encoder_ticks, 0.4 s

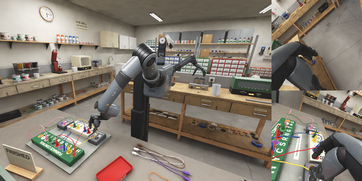R joints -31 133 -94 119 -59 18 -21, -204 -527 146, -24 -21 -95, -93 33 16, 9, tips 17 29 123, 25 64 125, 6 44 75, -13 40 67. L joints -30 64 65 106 86 -92 -12, 332 636 358, 0 0 -100, -100 0 0, 96, tips 17 13 122, 29 -106 123, 6 -107 125, -18 -107 121. Torso joints 757. Base. Camera 351 -993 634, -44 84 -32, 88 47 2
1696,3562,979,3403,1380,2258,1813,9,17,29,123,25,64,125,6,44,75,-13,40,67,1706,2780,2791,3259,3029,1007,1906,96,17,13,122,29,-106,123,6,-107,125,-18,-107,121,757,0,0,2048

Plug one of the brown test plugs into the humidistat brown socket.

1751,3577,1181,3447,1305,2563,1763,9,17,29,123,25,64,125,6,44,75,-13,40,67,1706,2781,2790,3257,3029,1007,1906,96,17,13,122,29,-106,123,6,-107,125,-18,-107,121,757,0,0,2048
